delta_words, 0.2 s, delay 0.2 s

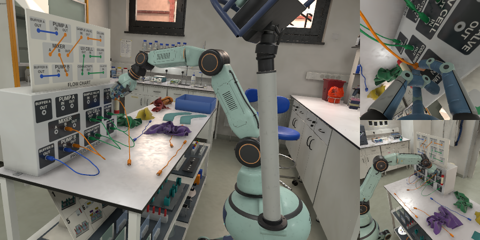R -316 219 1183, -62 77 17, -74 -64 21, 18, tips 0 28 102, 11 -1 141, -12 -3 142. Base. Camera 455, 2 25 97, 100 -8 0

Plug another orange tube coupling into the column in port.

R near 1 tipnear 1 tipright 1 close 3t500500499i480497488m520498488
